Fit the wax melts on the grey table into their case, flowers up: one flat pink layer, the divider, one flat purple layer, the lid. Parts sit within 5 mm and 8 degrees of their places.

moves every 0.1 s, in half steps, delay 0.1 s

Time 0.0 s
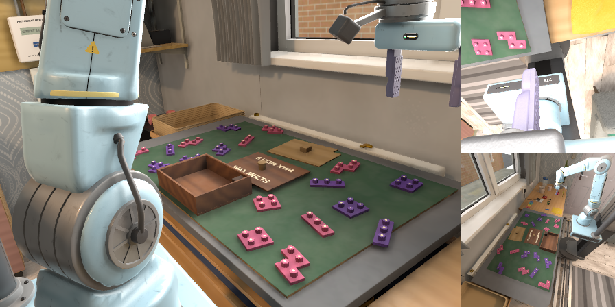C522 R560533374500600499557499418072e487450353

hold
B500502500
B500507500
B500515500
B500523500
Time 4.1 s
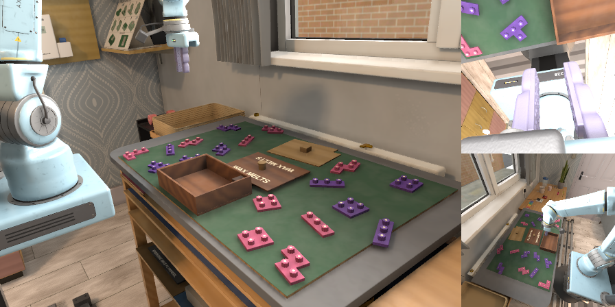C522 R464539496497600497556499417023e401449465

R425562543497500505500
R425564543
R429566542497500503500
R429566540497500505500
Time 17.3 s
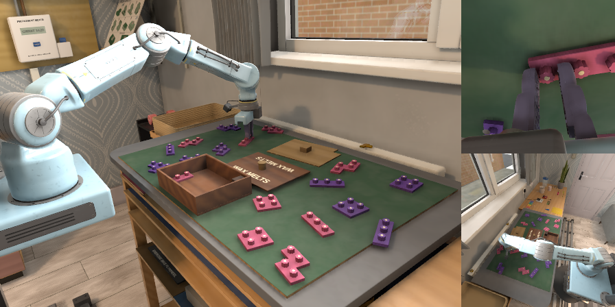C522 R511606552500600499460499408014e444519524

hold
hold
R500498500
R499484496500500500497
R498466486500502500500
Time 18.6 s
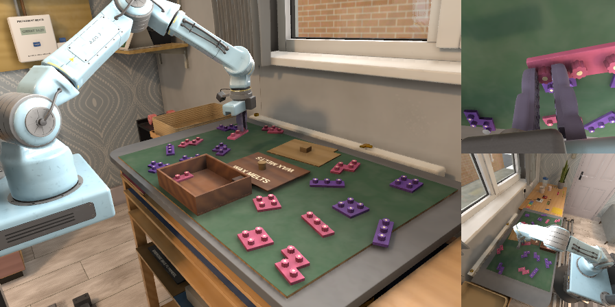C522 R505588518501600499445500416012e437491512

R481484397501516502500e498460465
R481486397498516501500
R480490399498514501500
R481492397500514500500
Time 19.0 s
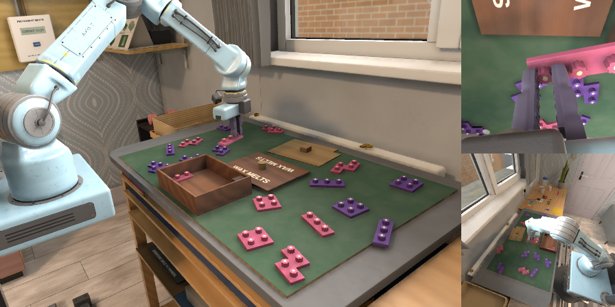C522 R501585496500600499436499423012e438483504

R482494399500516500500
R481496397500516500500
R481498397500514500500
R481500397498514501500
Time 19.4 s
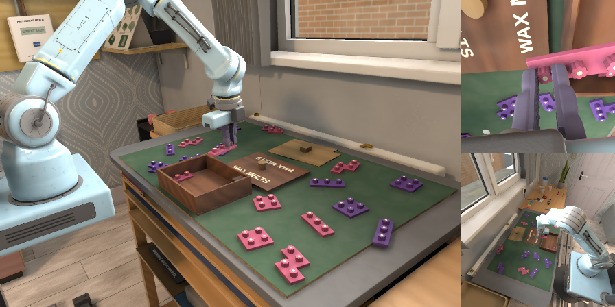C522 R497584473500600500428500431012e441477493

R482504399498516501500
R482508399500516500500
R482516407500514500500
R484522419500512500500
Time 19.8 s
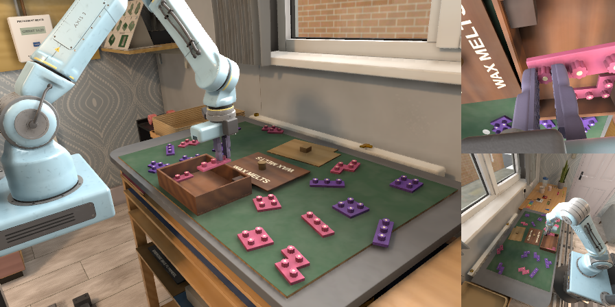C522 R493586452500600500420500440012e446475482

R490526447
R494526473498504501500
R497516490
hold
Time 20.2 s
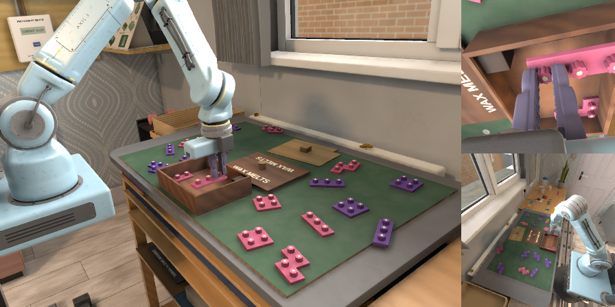C522 R491591444500600499418499443012e451477478

hold
hold
R501514502
R502530501e521520502
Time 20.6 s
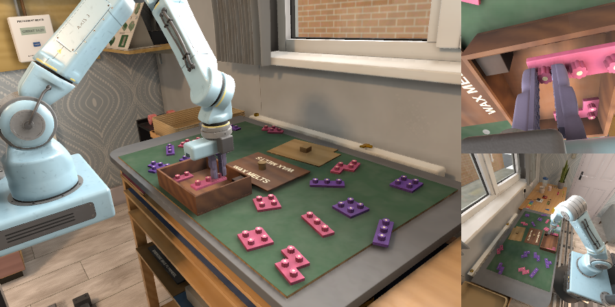C522 R491593444500600499418499443012e452477478

R502542499e527526500
R500544500e528526496
R498538501e524522495
R499528498e517516495
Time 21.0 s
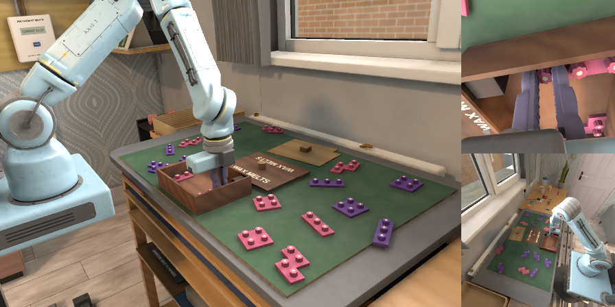C522 R492601444500600499418499443012e457483477

R498516494e512510492
R500508492e508504491
R500504494e505504494
R499504498e503504497
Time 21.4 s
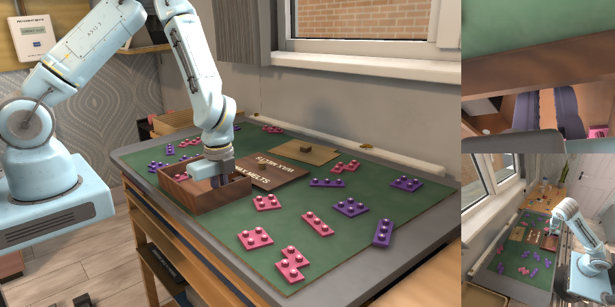C522 R491603443500600499418499443012e459484476

Re502502499
hold
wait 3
R500502500500500500504
hold
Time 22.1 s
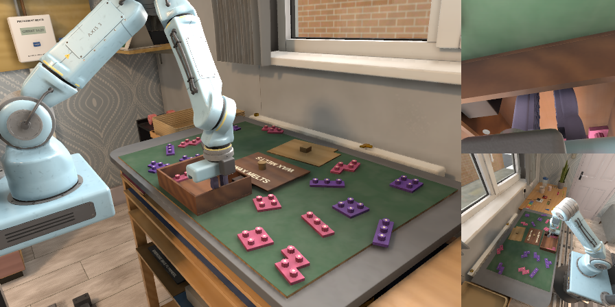C522 R491604443500600499418499443015e460484476

R500500500
R500498500
R501484502
R501464502
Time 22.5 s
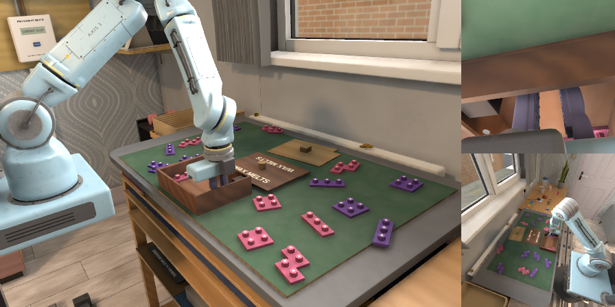C522 R492601443500600499418499443016e459484476

R502442499500502500500
R505426496500504500500
R513426494500512500500
R521446487500524500500
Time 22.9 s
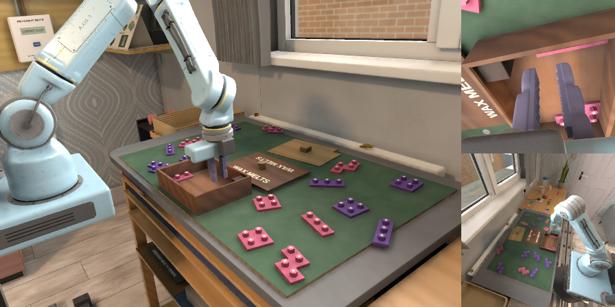C522 R493588442500600499416499446016e451476478

R530466483500534500500
R534480481500536500500
R534488481500536500500
R533494479500536500500
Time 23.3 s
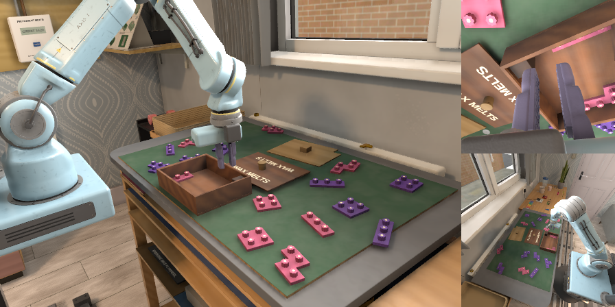C522 R500582439500600499405499470016e452478479

R533496478500536500500e523530508
R533498479500536500500e525532507
R534500481500536500500e526530505
R533502479500536500500e527530500
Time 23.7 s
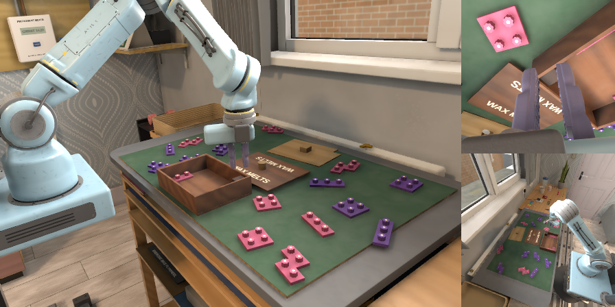C522 R508582434499600499400499500016e458485481

R532506482502536499500e527532500
R532506480500536500500
R532506480500536500500
R533508479499536498500
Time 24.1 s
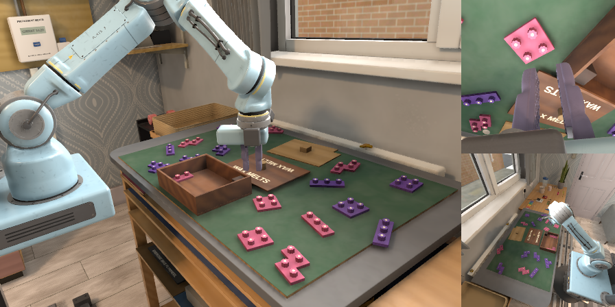C522 R514583430499600499403499524016e464492480

R533508479499536498500
R532510482500536500500
R532510482500536500500
R533512479500536500500
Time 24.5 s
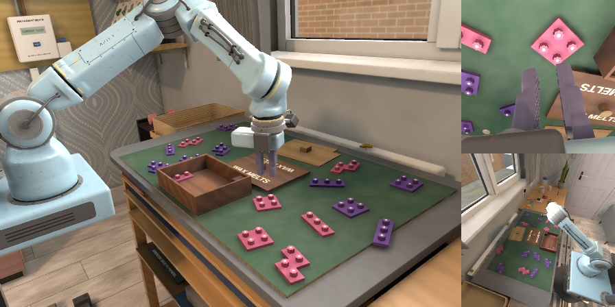C522 R521585426499600499413500550016e469500479

R533514479502536499500
R532514480500536500500
R532516480500536500500
R532518482499536498500
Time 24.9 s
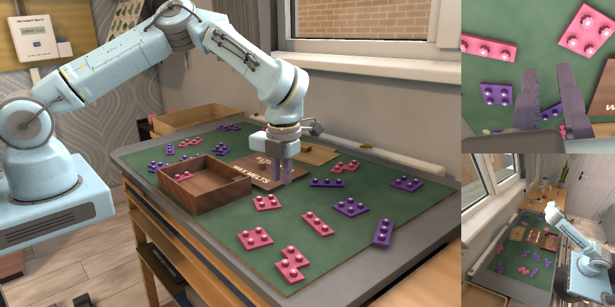C522 R528588422499600499430500572016e475508476

R533520479499536498500
R533522479500536500500
R532528480500534500500
R530534481500534500500
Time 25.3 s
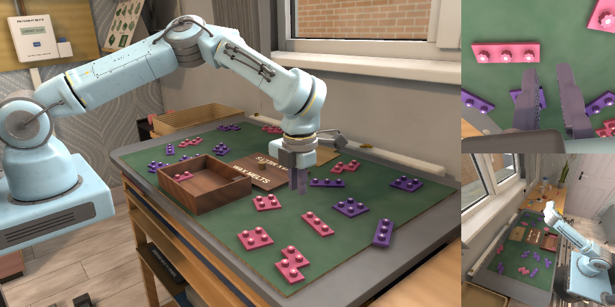C522 R535593418499600499452501588016e480518472

R525536486500526500500
R516534491500516500500
R506524498499506498500
hold
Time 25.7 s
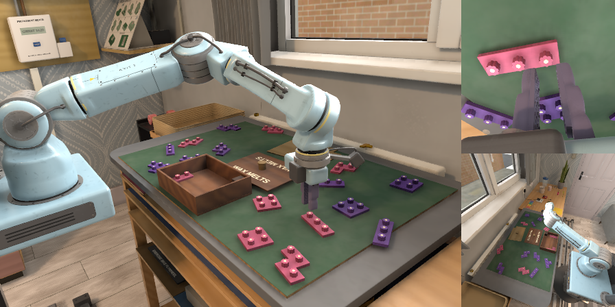C522 R539600416499600499464501593016e482525469

R500502500
hold
hold
R500510500
R500520500502500499500e504516499
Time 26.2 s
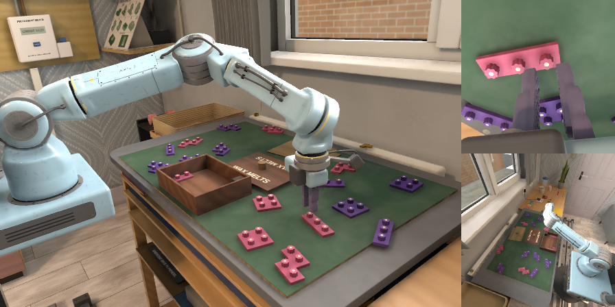C522 R539600416500600499464501593016e482526469

R500522500e504520501
R500518500
hold
hold
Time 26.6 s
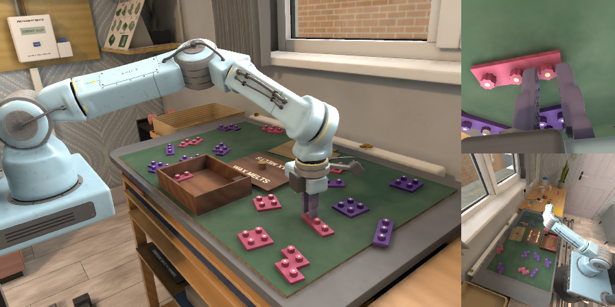C522 R539605416500600499464500593016e483529469

R500500500
hold
R500500500500500500494
hold
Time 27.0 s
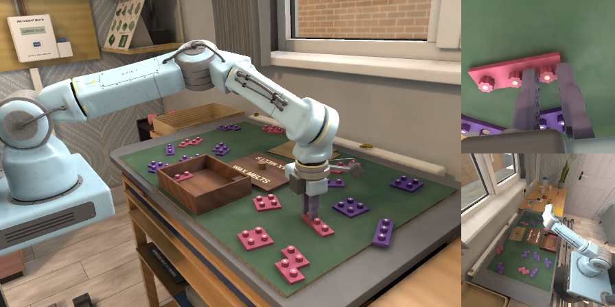C522 R539605416500600499464500593013e483529469

hold
hold
R500498500500500500497
R498486501
